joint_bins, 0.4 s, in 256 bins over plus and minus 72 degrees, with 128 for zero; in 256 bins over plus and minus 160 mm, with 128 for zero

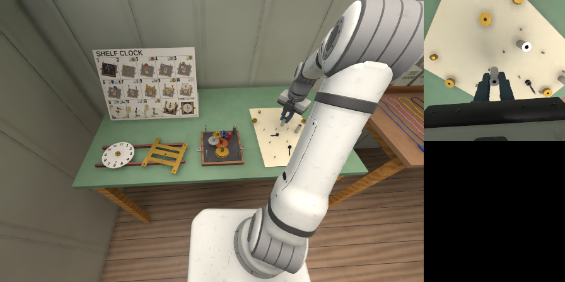R joints 20 25 106 0 49 24, 539 -177 80, 1 0 -100, -70 -71 0, 15. Torso joints 410. Camera -1 150 625, 60 0 -80, 0 -100 0

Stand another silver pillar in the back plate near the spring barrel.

117 110 147 128 126 139 0 128
